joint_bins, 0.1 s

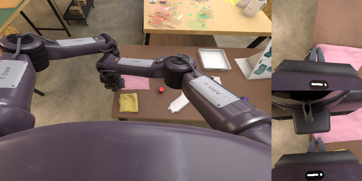R joints 70 -16 -101 58 -74 -30 158, 458 134 15, 27 -6 -96, 8 -99 9, 10. L joints 80 26 -108 73 -63 -2 -37, 542 143 13, 4 -4 -100, 8 -100 5, 5. Torso joints 746. Base. Camera 118 6 657, 45 2 -89, 5 -100 0

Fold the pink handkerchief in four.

128 127 128 127 128 128 128 11 128 128 128 128 128 128 128 11 128 128 128 128
